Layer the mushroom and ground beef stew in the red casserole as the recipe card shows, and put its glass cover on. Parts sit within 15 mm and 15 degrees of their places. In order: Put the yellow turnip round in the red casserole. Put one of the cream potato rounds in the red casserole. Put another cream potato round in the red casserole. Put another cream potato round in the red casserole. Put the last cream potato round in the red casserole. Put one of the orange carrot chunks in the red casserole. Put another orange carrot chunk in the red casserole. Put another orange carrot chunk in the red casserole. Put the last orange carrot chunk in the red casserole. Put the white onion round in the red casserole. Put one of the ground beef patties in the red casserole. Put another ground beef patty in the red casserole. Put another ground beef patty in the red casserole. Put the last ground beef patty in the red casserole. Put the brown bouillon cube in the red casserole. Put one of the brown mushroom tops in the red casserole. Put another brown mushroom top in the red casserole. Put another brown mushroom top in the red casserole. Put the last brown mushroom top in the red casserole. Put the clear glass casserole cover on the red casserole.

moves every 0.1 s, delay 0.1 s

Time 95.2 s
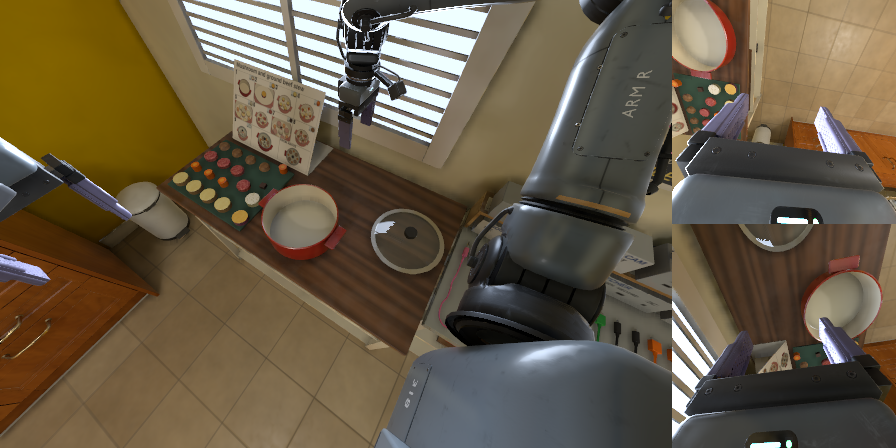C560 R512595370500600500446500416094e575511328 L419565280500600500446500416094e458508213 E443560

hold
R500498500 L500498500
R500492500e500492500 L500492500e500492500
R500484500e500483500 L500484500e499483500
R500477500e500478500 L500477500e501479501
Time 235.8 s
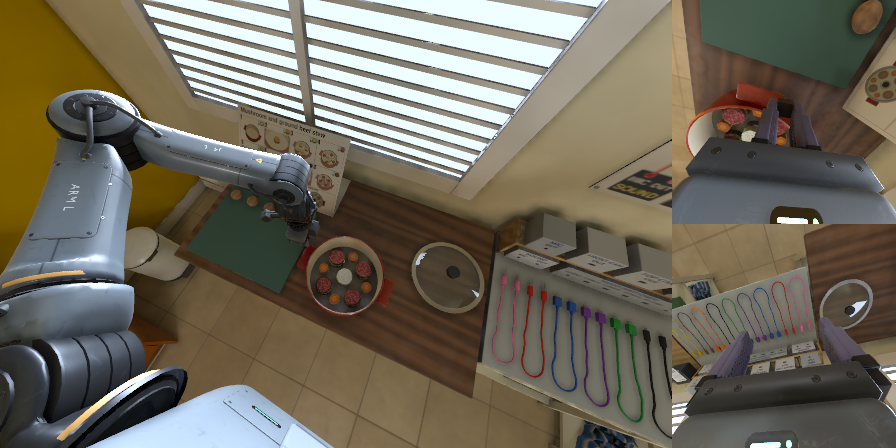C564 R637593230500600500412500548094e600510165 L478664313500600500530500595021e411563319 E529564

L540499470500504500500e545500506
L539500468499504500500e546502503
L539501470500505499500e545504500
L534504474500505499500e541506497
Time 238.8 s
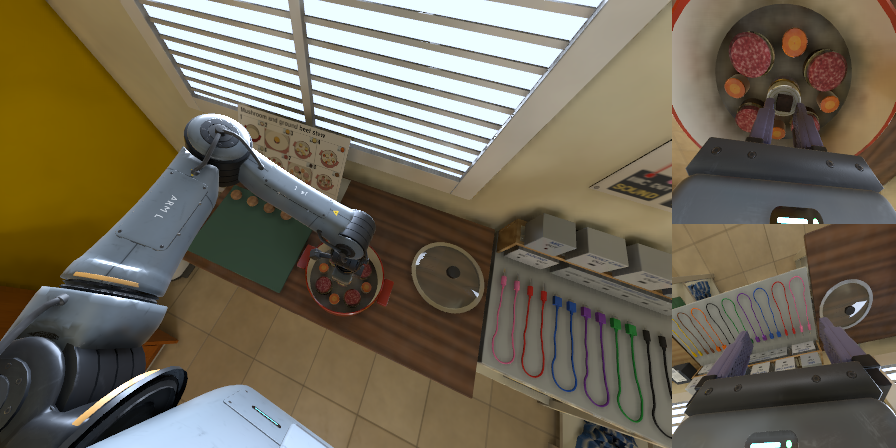C564 R637593230500600500412500548094e600510165 L507676291500600500542500591029e449574320 E529564

L489467513500501500500
L479475523
L471484532499502500500
L467493537499504501500
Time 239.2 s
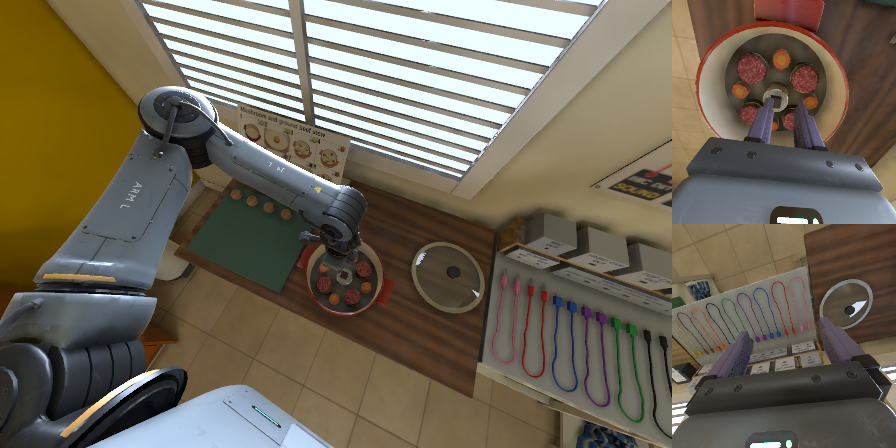C564 R637593230500600500412500548094e600510165 L500663298501600500544499590038e440564321 E529564

L465498539500504501500e460493499
L466500539500504500500e461493497
L466501539500504500500
L465501539500504500500
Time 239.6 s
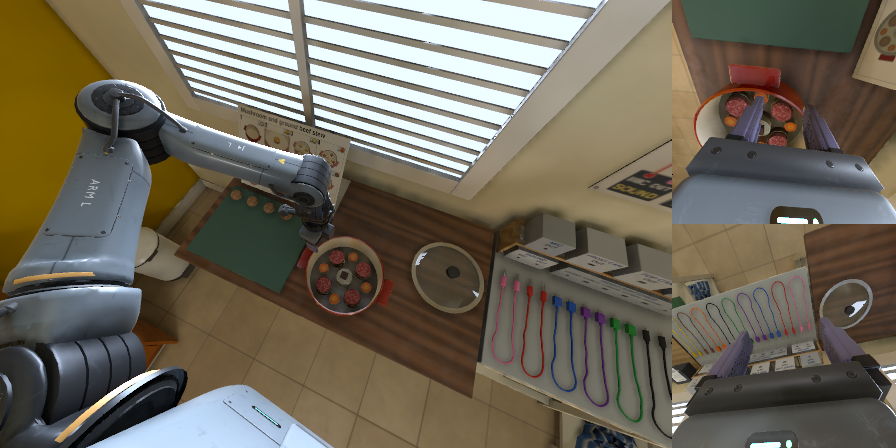C564 R637593230500600500412500548094e600510165 L485662316500600500549500587056e421561321 E529564

L465501539501504500500
L465503540501504500500
L465506539500504500500e477499493
L466509538500503500500
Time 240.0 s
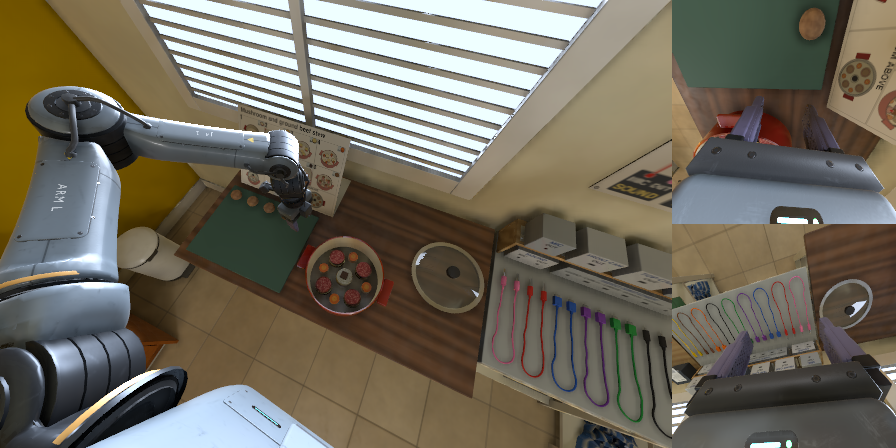C564 R637593230500600500412500548094e600510165 L469663333500600500555500584056e407561318 E529564

L468515537501503500500
L470522533500504501500
L478526525500504500500
L486528517501504500500
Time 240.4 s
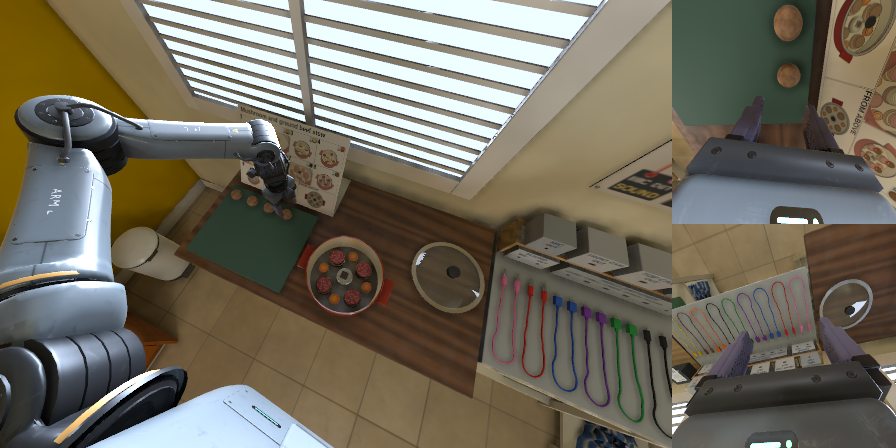C564 R637593230500600500412500548094e600510165 L456671349500600499559501580056e401563316 E529564

L492523508501503500500
L498514503501502500500
L500507501
L500502500500500500500
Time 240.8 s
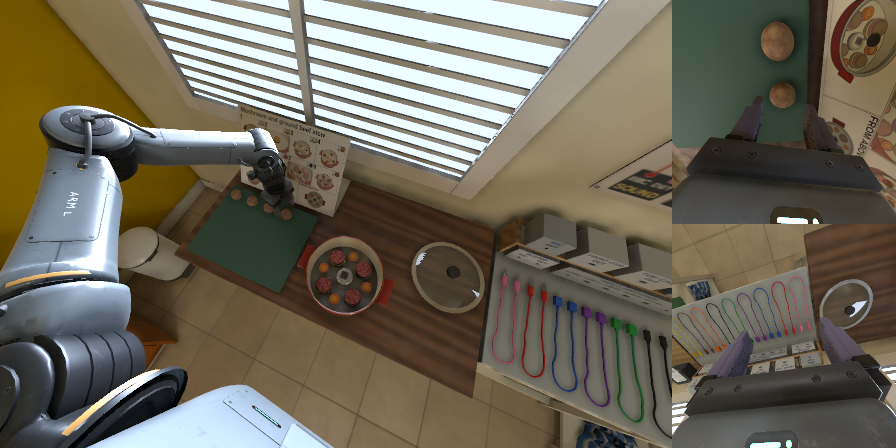C564 R637593230500600500412500548094e600510165 L453679352500600500563500578056e403568317 E529564

L500500499
hold
hold
hold
L500506500
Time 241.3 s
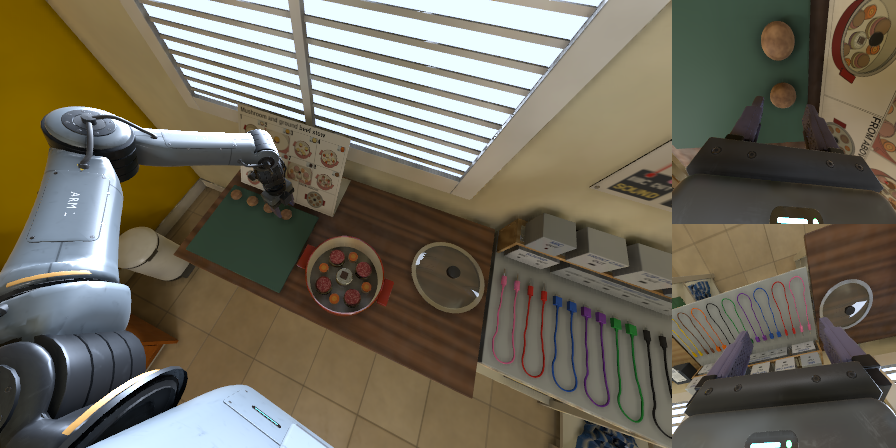C564 R637593230500600500412500548094e600510165 L453680352500600500563500578056e403568317 E529564

L500513500
L501519499
L500522500
L500518500
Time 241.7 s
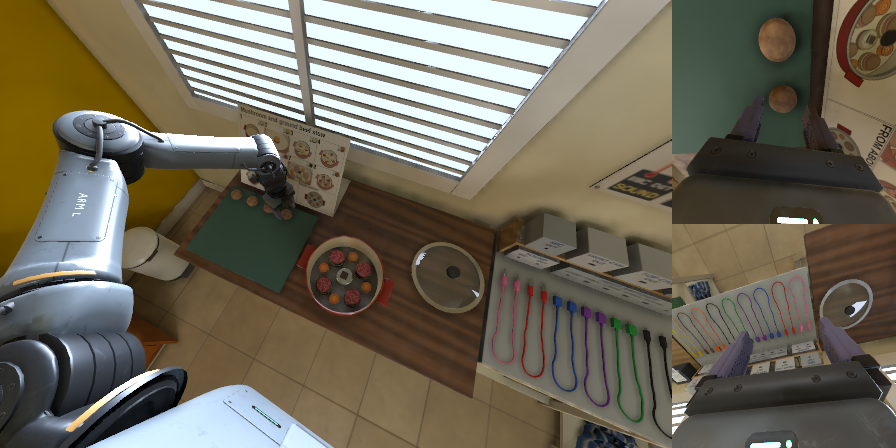C564 R637593230500600500412500548094e600510165 L453685352500600500563500578056e404571318 E529564

L500511500500500500479
hold
L500502500
hold
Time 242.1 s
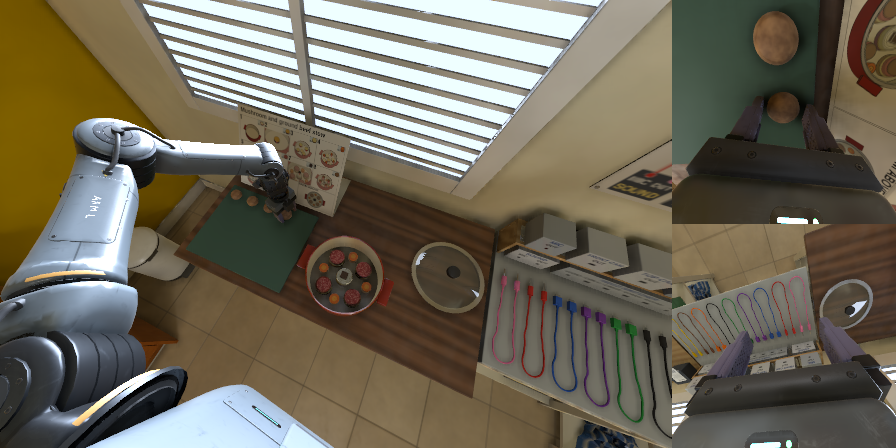C564 R637593230500600500412500548094e600510165 L453690352500600500563500578056e406574318 E529564

hold
hold
hold
hold
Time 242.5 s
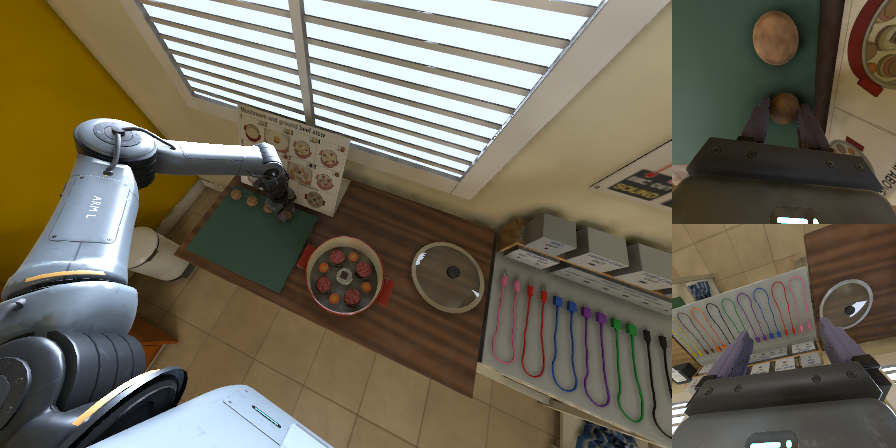C564 R637593230500600500412500548094e600510165 L453691352500600500563500578039e406574318 E529564

hold
L500492500500500500495
L500483499
L502471497
L506461492
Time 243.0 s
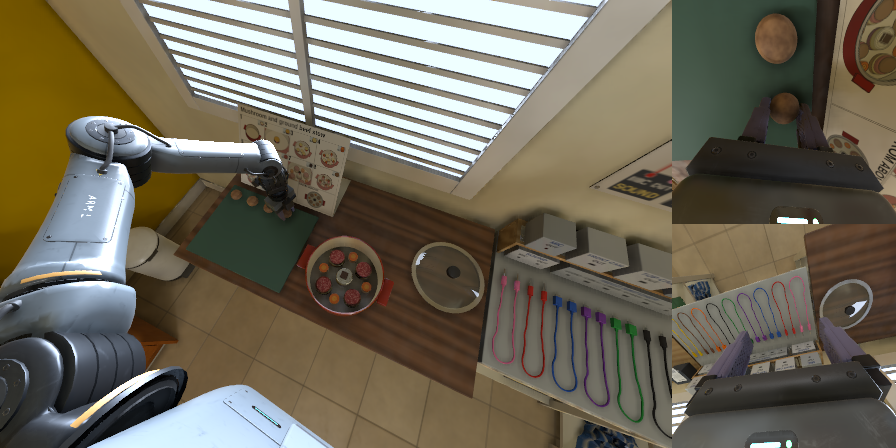C564 R637593230500600500412500548094e600510165 L453687352500600500563500578039e405572318 E529564

L513460483500502500500e492478497
L520465474500504500500
L526474468499505501500
L528482464499507501500
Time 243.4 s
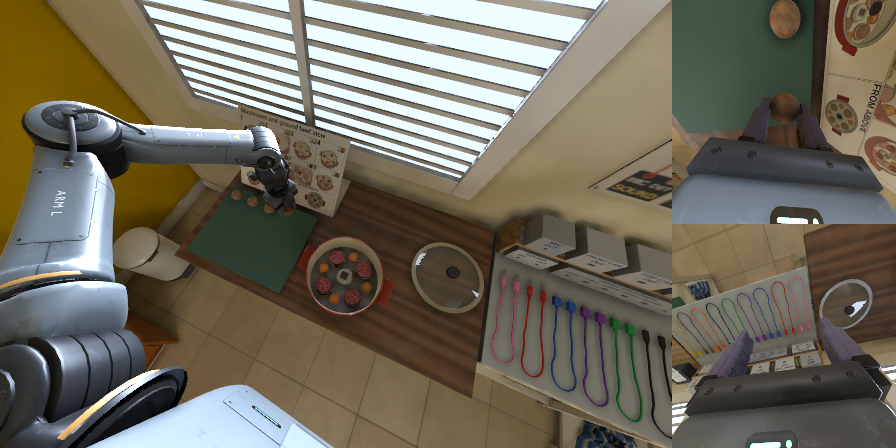C564 R637594230500600500412500548094e600510165 L458671345500600501565499576038e401565316 E529564

L531488461500508500500
L531492460500508500500
L531496460499508500500e523495507
L531498460499508500500
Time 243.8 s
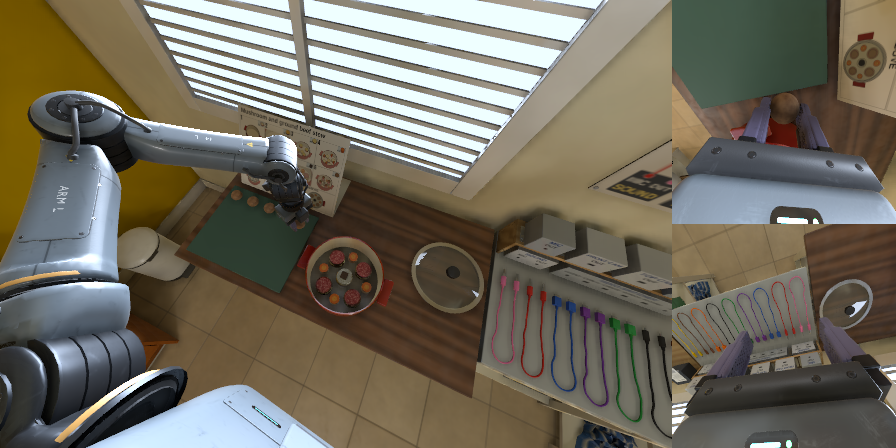C564 R637594230500600500412500548094e600510165 L472665328500600501573500568038e407563318 E529564

L531499460500508500500
L531500459500507500500
L532500460499507500500e539502504
L531500460499508500500e542501502
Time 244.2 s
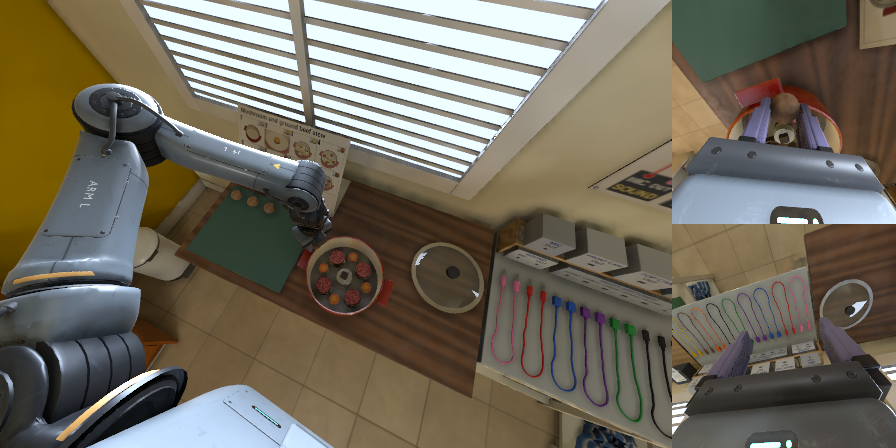C564 R637594230500600500412500548094e600510165 L486664310500600501581500559038e421562321 E529564

L531500460500508499500e542502500
L532500460500508499500e544501498
L531501460499508500500
L531501462500508500500
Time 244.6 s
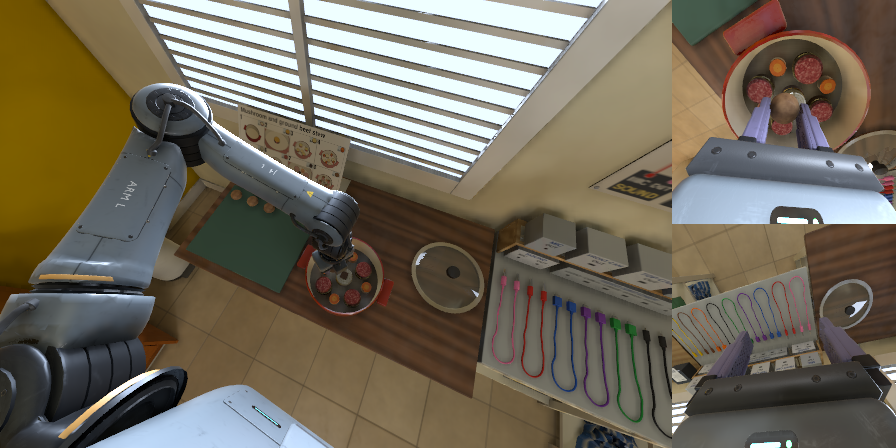C564 R637594230500600500412500548094e600510165 L499664292500600500587500549038e441563321 E529564

L526503466500508500500
L521505473500507500500
L513507483500506500500
L507508492500504500500
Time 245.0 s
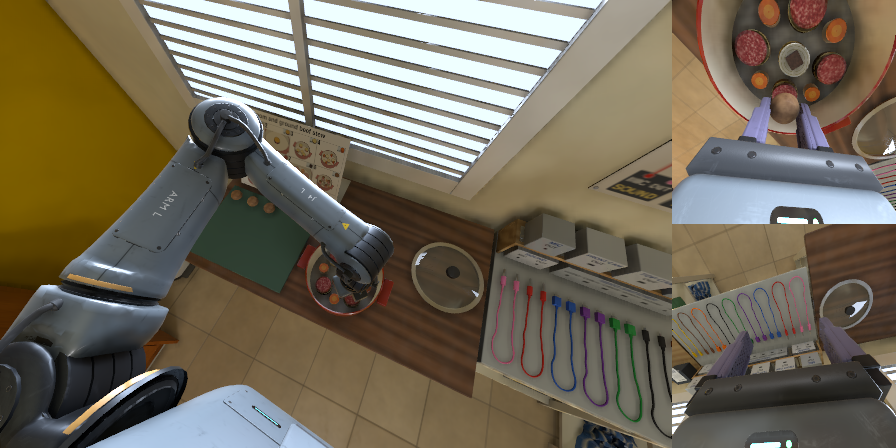C564 R637594230500600500412500548094e600510165 L511666277500600500593500538038e459566317 E529564

L502505497
hold
hold
hold
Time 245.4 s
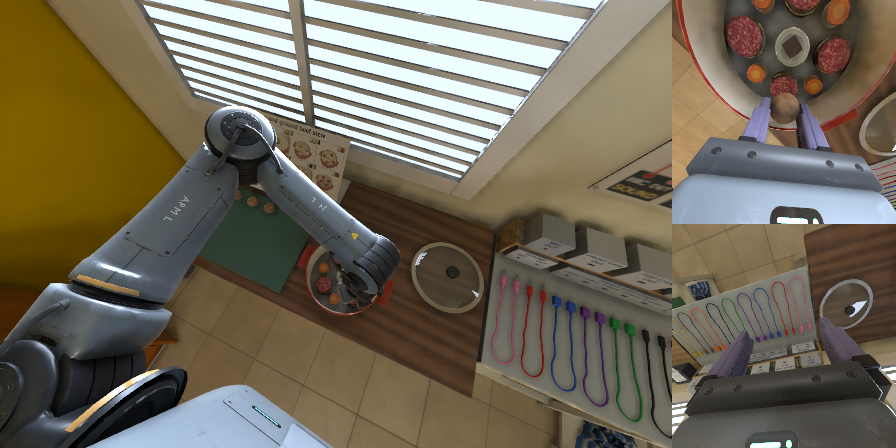C564 R637594230500600500412500548094e600510165 L513668274500600500594500535038e462568316 E529564

L500506500
L500513500500501500500
L500521500
L500525500e504514498
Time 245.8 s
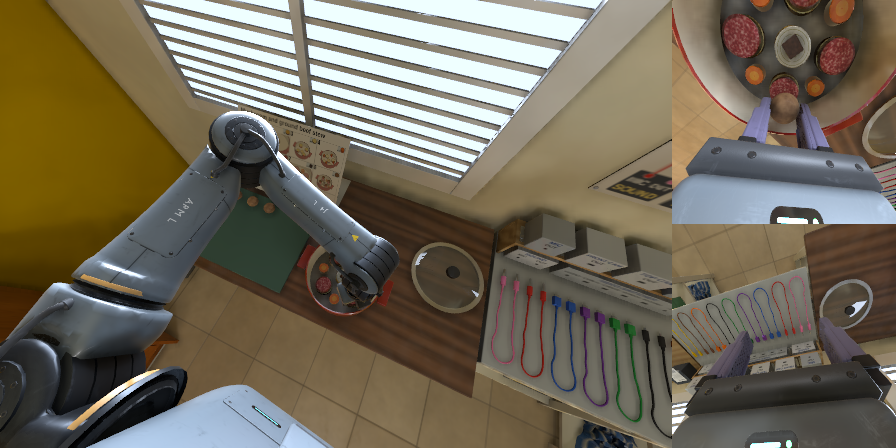C564 R637594230500600500412500548094e600510165 L513672274500600500594500534038e463570316 E529564

L500523500e502512499
L500518501e501511499
L500512500e501507499
L500508500500500500511
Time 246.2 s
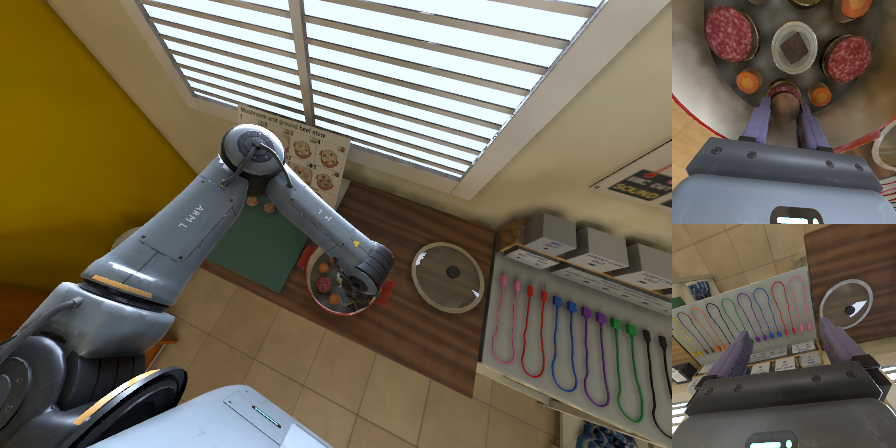C564 R637593230500600500412500548094e600510165 L513681274500600500594500534038e464575315 E529564

hold
hold
hold
hold
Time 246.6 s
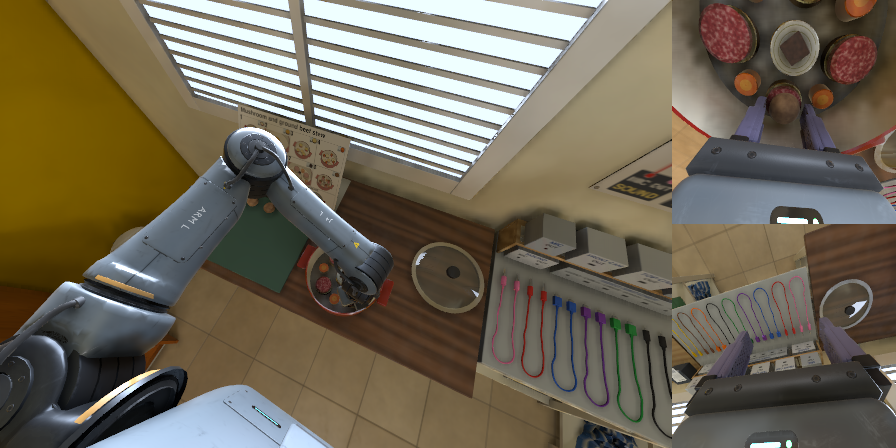C564 R637593230500600500412500548094e600510165 L513682274500600500594500534049e464576315 E529564

hold
L500493500
L500483500
L499471501
L497464503500500500506
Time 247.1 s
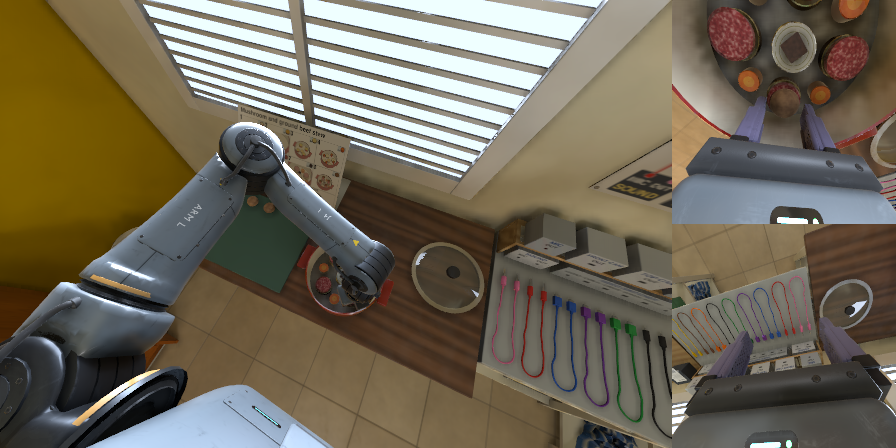C564 R637593230500600500412500548094e600510165 L513677274500600500594500534049e464574315 E529564

L490467511
L481474521
L472484531e460483510
L467493536e454486509
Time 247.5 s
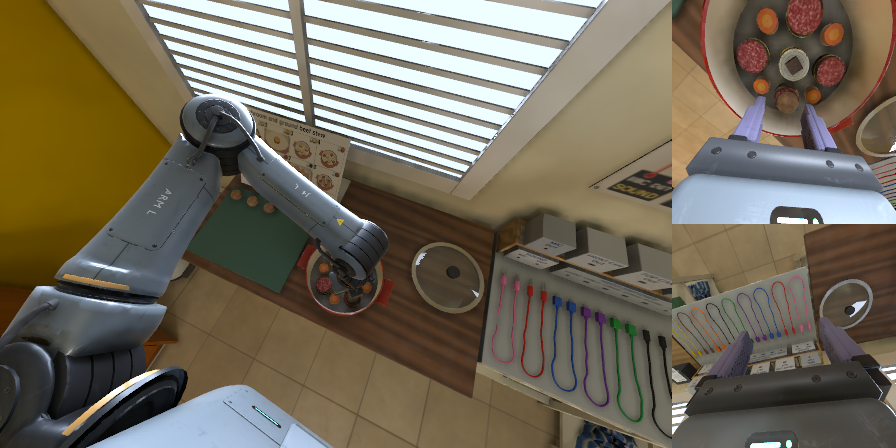C564 R637593230500600500412500548094e600510165 L507663281500600500594500534055e455565318 E529564

L465497538e450492507
L466499537
L465501537
L465500538
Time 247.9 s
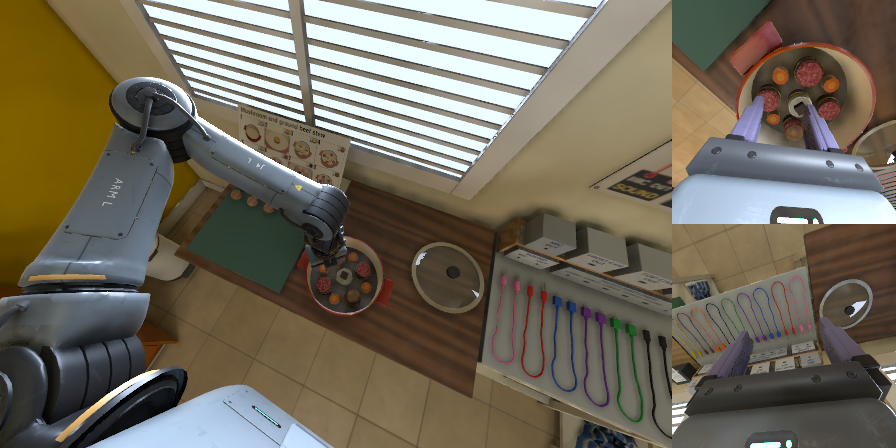C564 R637593230500600500412500548094e600510165 L491662298500600500594500534055e433560322 E529564

L465500539
L465500538e458495493
L465500538
L465500538
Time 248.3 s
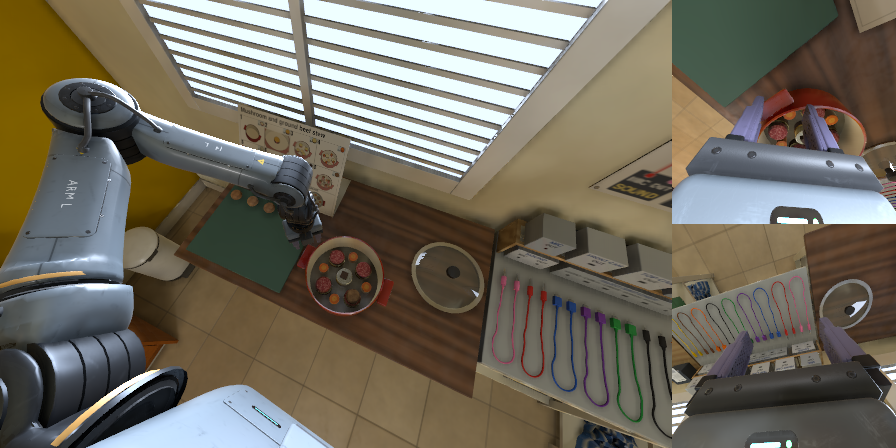C564 R637593230500600500412500548094e600510165 L476662315500600500594500534055e413560320 E529564

L465502538
L466503538
L466504538e477500491
L466505538e482500492
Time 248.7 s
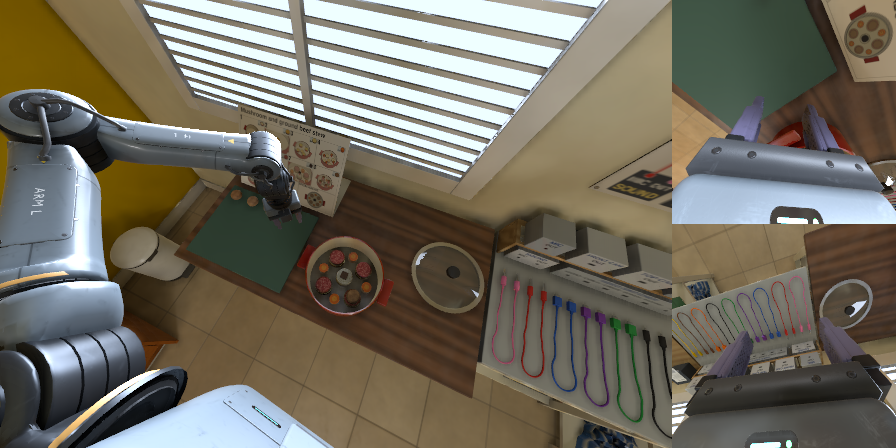C564 R637593230500600500412500548094e600510165 L460663332500600500594500534055e399560315 E529564

L466507538e484507493
L466510536e488511495
L467515535
L469520534
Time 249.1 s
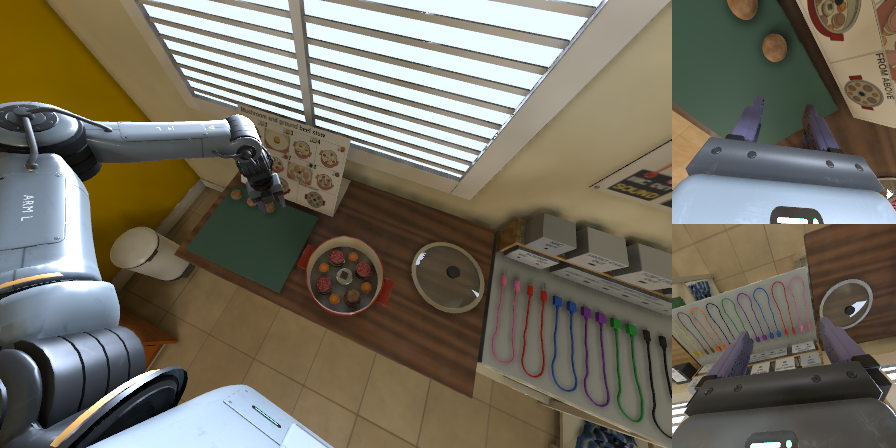C564 R637593230500600500412500548094e600510165 L445667349500600500594500534055e392563312 E529564

L476524526
L484525517
L492520509
L498513503
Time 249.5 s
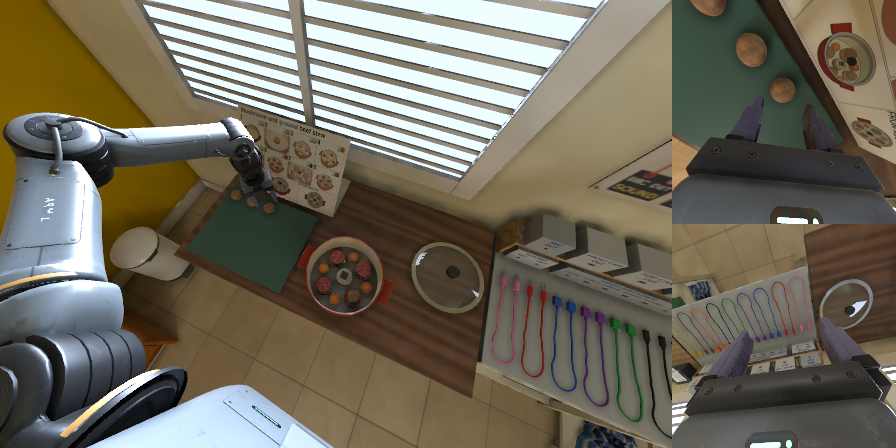C564 R637594230500600500412500548094e600510165 L435678359500600500594500534055e393568313 E529564

L500507501
hold
hold
hold
L500506500
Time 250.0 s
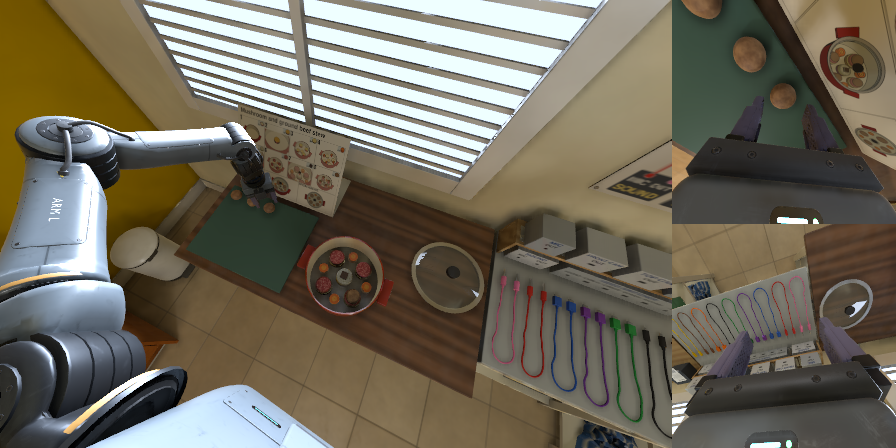C564 R637594230500600500412500548094e600510165 L435680359500600500594500534055e394569314 E529564

L500513500
L500519499
L500521499
L501517499
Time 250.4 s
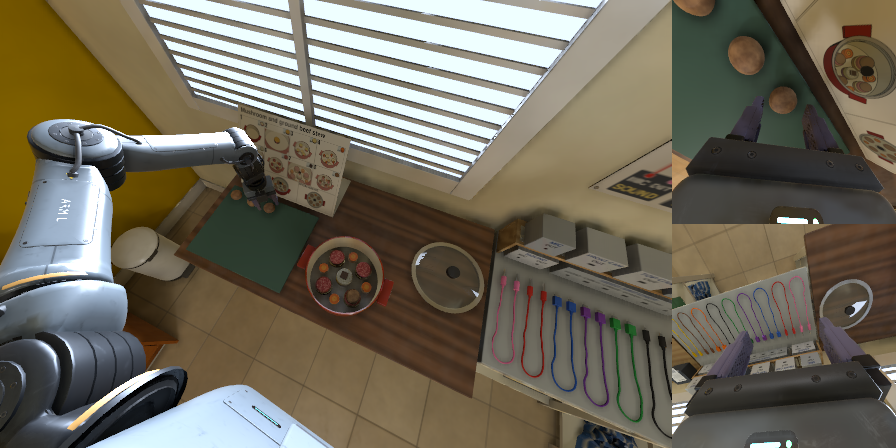C564 R637594230500600500412500548094e600510165 L435685359500600500594500534055e396572314 E529564

L500511500500500500479e500509498
L500505500
L499502500
hold
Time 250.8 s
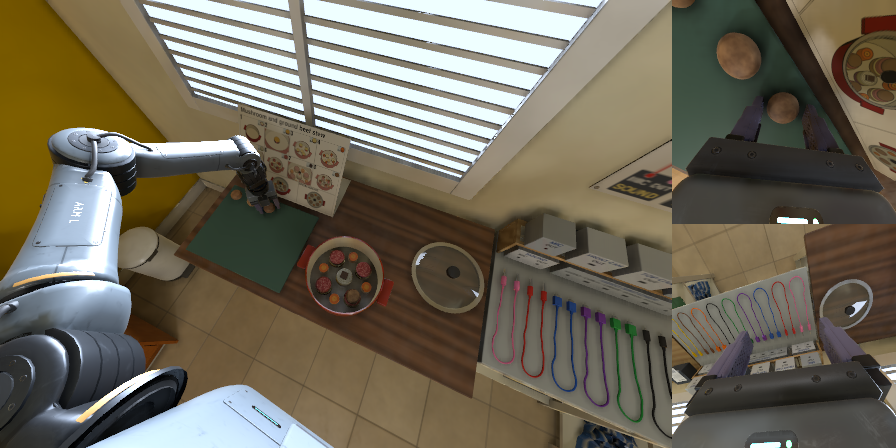C564 R637593230500600500412500548094e600510165 L435691359500600500594500534055e397576315 E529564

hold
hold
hold
hold
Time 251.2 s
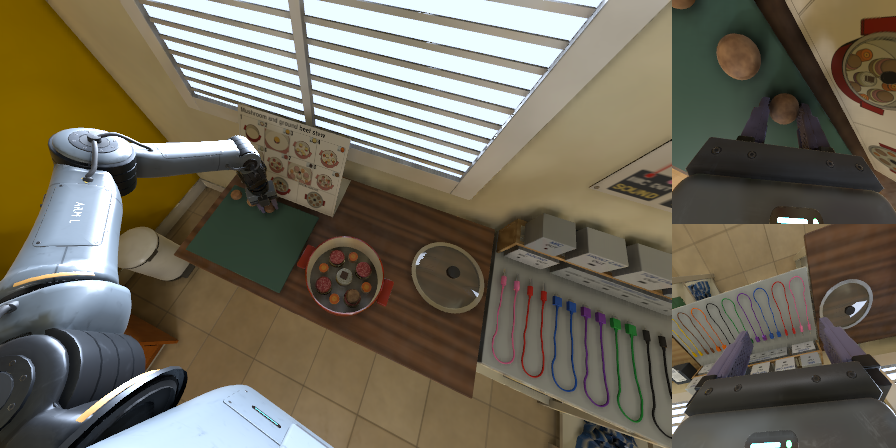C564 R637593230500600500412500548094e600510165 L435691359500600500594500534040e397576315 E529564

hold
L500492500500500500495
L501482499
L506468496
L513460490
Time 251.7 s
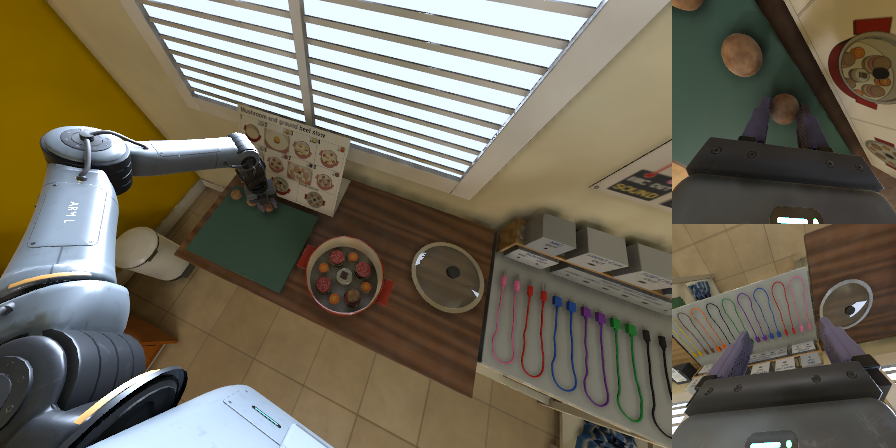C564 R637593230500600500412500548094e600510165 L435687359500600500594500534038e396574314 E529564

L522462483
L531469475
L538477470e507490504
L541484468e514492507
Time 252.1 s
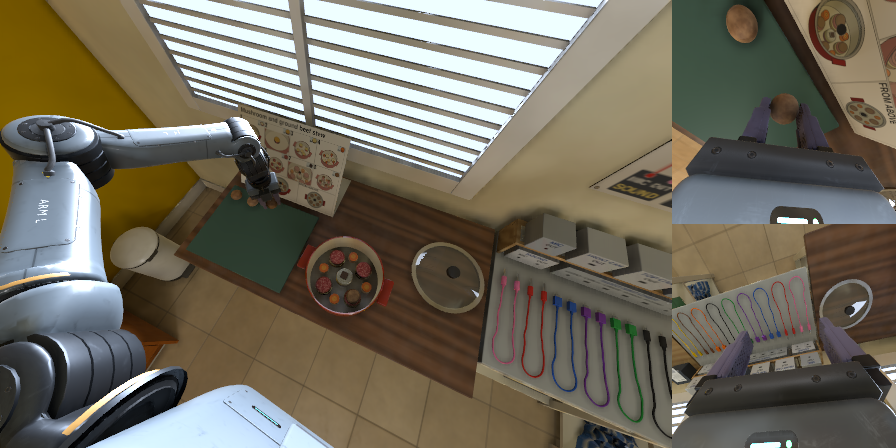C564 R637593230500600500412500548094e600510165 L445671352500600500594500534038e392568313 E529564

L541489467e519496508
L541492467e522497509
L542494467e527499510
L543496468e529499511
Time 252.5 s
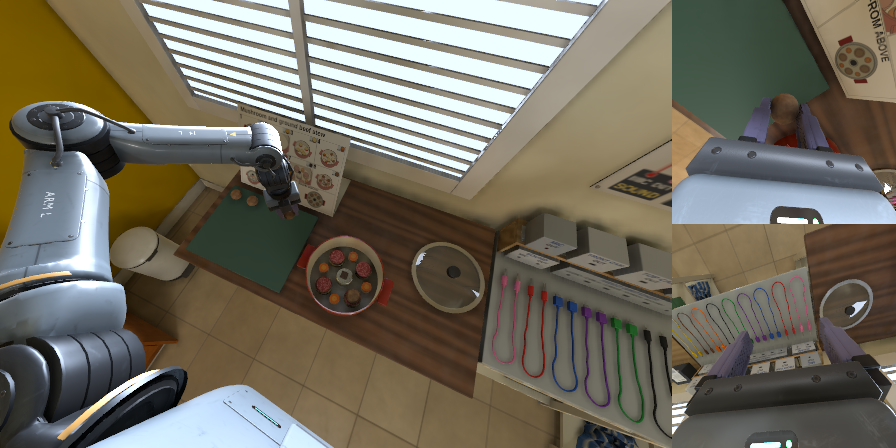C564 R637593230500600500412500548094e600510165 L463665337499600500594500534038e400565316 E529564

L543498467e535500510
L543499467
L542500467
L541500468
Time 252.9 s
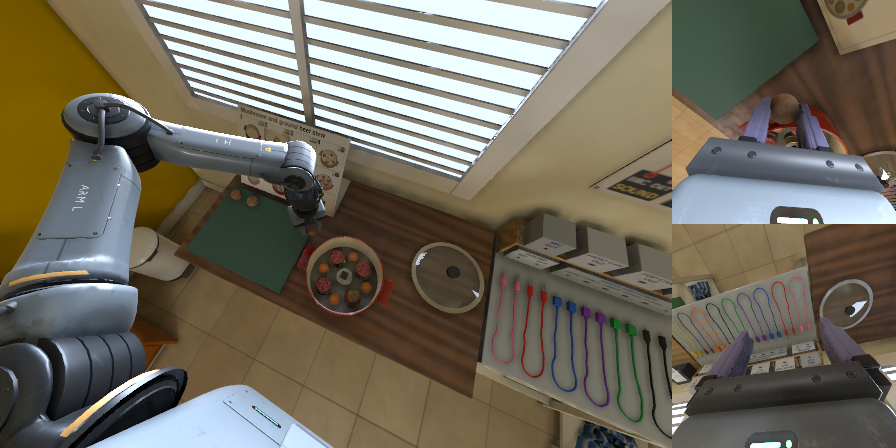C564 R637593230500600500412500548094e600510165 L482664322500600500594500534038e416565320 E529564

L537503471
L530506476e533504502
L519507484
L510508492
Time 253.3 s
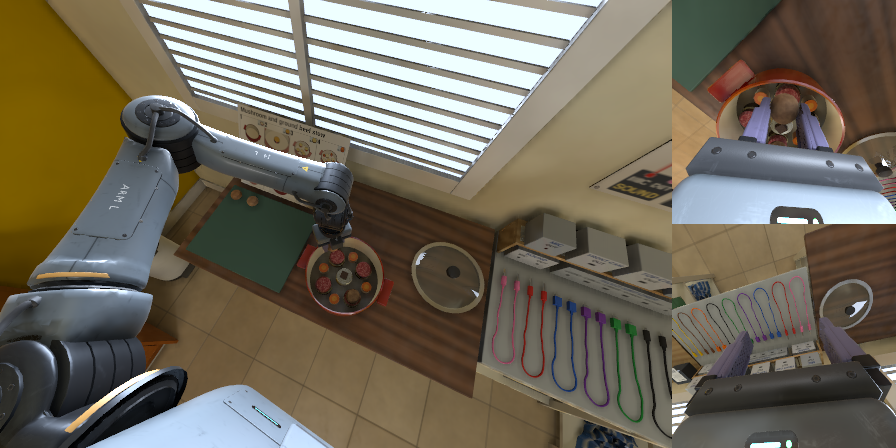C564 R637593230500600500412500548094e600510165 L498665309499600500594501534038e433567322 E529564

hold
hold
hold
L500500500
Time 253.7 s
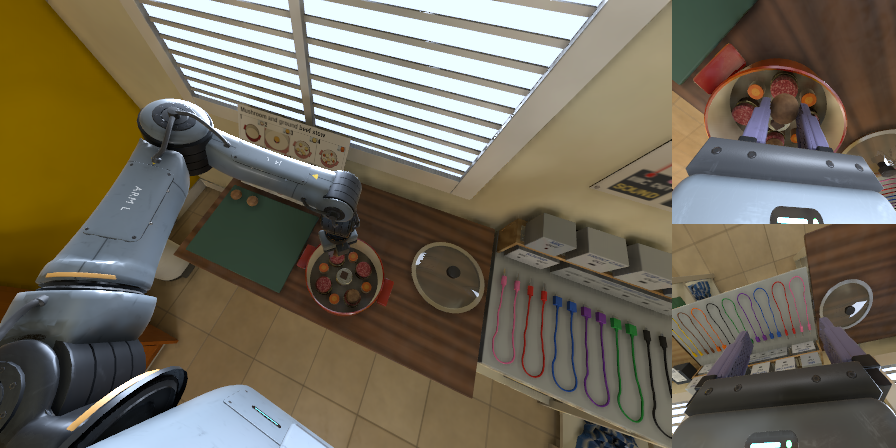C564 R637593230500600500412500548094e600510165 L501667307500600500594500534038e436569322 E529564

L500501500
L500506500
L500513500
L500520500
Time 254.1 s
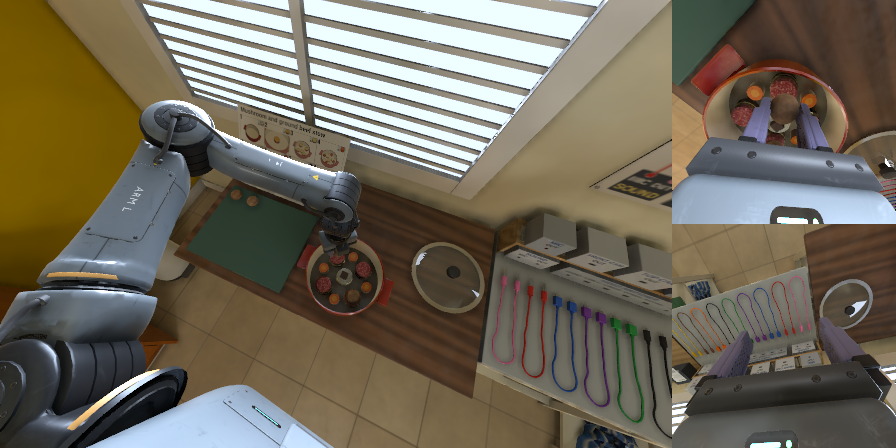C564 R637593230500600500412500548094e600510165 L501669307500600500594500534038e436569322 E529564

L500525500
L500524500
L500519500
L500512500
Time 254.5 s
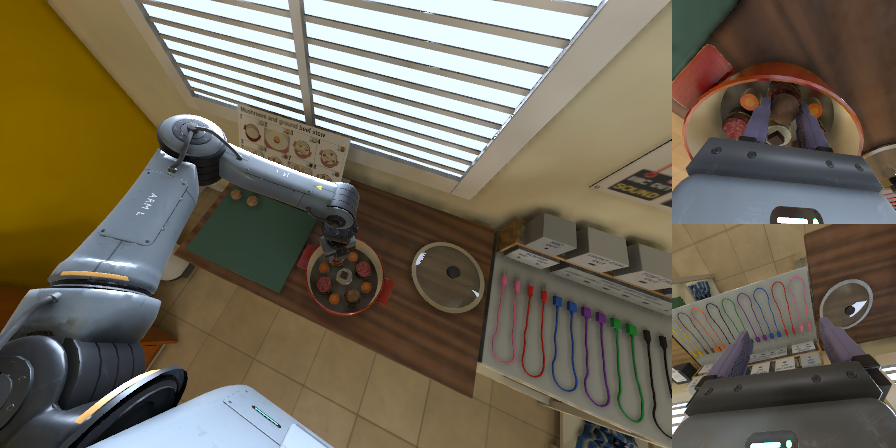C564 R637593230500600500412500548094e600510165 L501679307499600500594501534038e438575321 E529564

L500507500500499500511
hold
L500501500
hold
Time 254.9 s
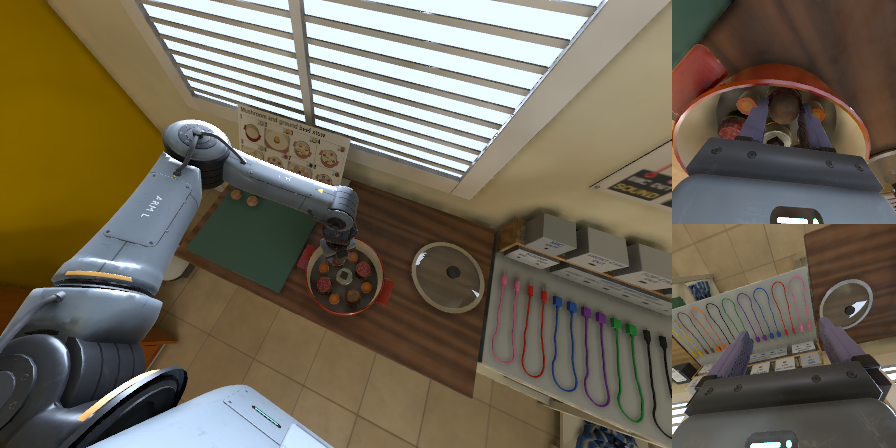C564 R637593230500600500412500548094e600510165 L501682307499600500594501534049e438578321 E529564

hold
hold
L500492500
L500481500
L499469501e494479502
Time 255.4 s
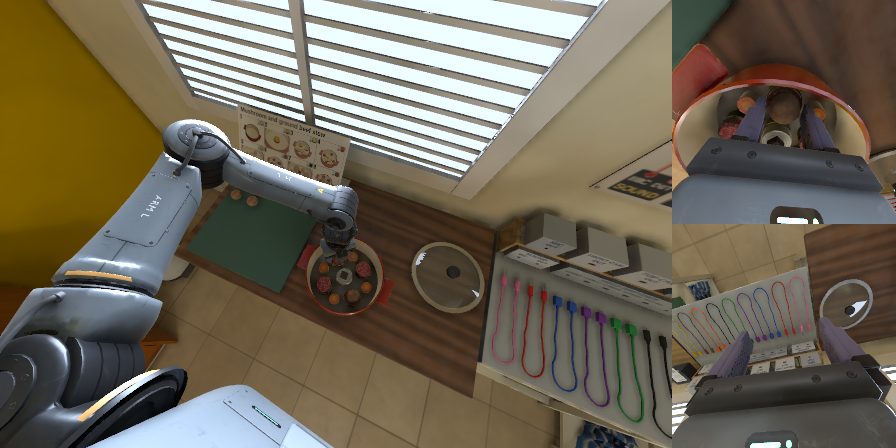C564 R637593230500600500412500548094e600510165 L501680307499600500594501534049e438577321 E529564

L495462504500500500506e489474502
L483466512500499500500
L471476520500497500500
L462486527500494500500
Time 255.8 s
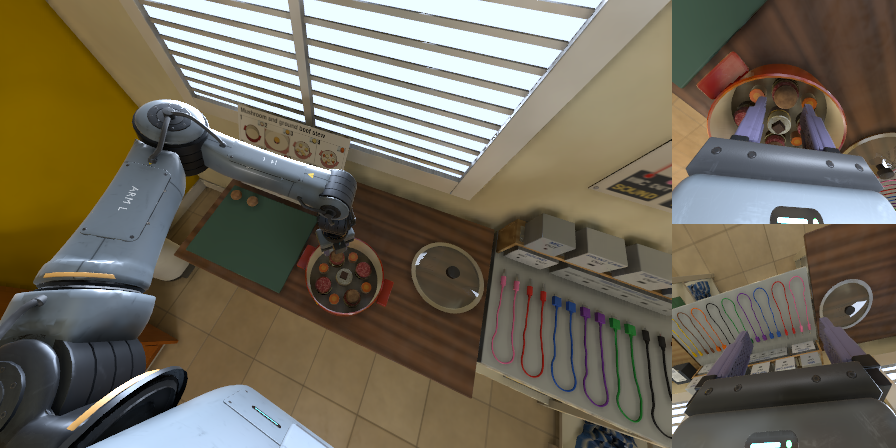C564 R637594230500600500412500548094e600510165 L497666310500600500594500535049e432568322 E529564

L457494530500493500500
L455499532500492500500
L455500532500492500500e459495490
L455501532500492500500
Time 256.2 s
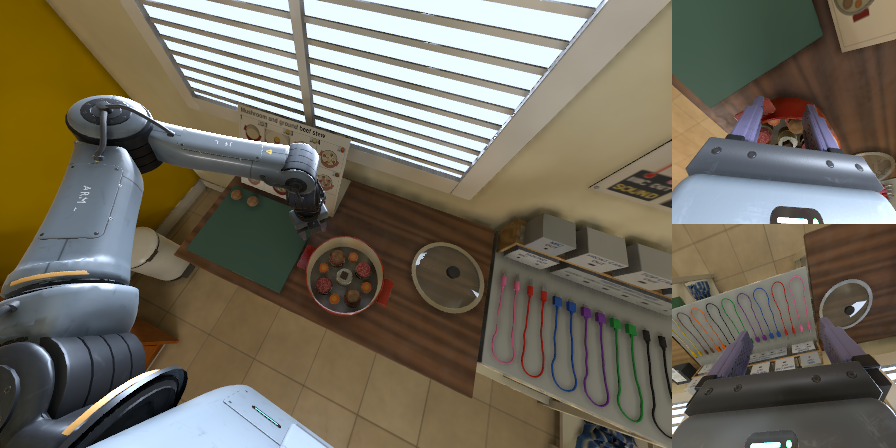C564 R637594230500600500412500548094e600510165 L479662323500600500590500545055e411566320 E529564

L455502532500493501500
L455503531500493501500
L455502532500492500500
L455504532500492500500
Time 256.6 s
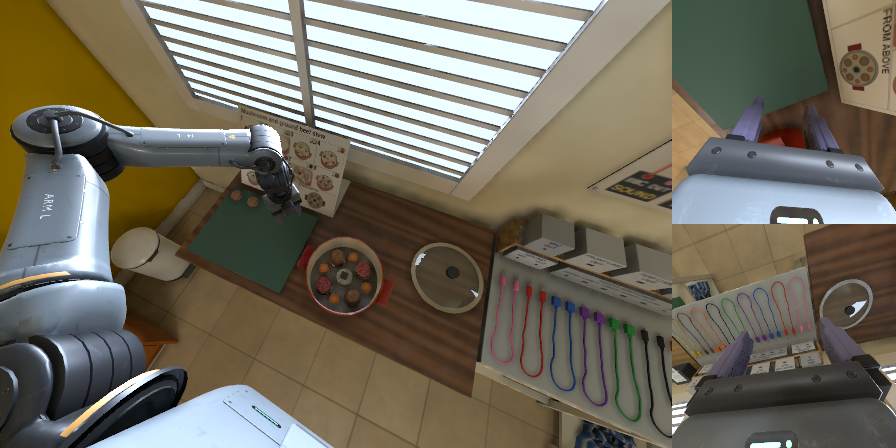C564 R637594230500600500412500548094e601510165 L459664337500600500584500555055e396566314 E529564

L456506531501492500500
L456508531501492500500
L456510531500492500500
L457513531500492500500e495502497
